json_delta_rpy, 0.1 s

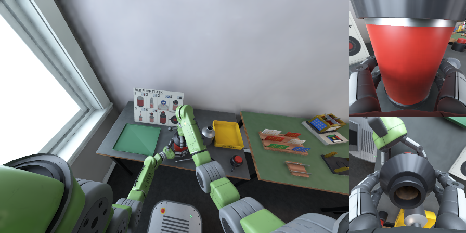R 526 29 156, 0 0 -100, 93 36 0, 107, tips 20 -62 148, 18 61 148, -18 62 147, -18 -62 147. L 526 30 57, 71 -69 -13, -70 -72 0, 103, tips 18 61 148, 18 -59 147, -18 -58 147, -18 60 147. Base. Camera 111 14 851, 65 10 -75, 16 -99 0

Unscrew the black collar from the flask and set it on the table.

{"right": {"position": {"x": 0.0, "y": -1.0, "z": 0.1}, "rotation": {"roll": 0.0, "pitch": 0.3, "yaw": 11.5}, "grip": 0.73}, "left": {"grip": 0.70}}
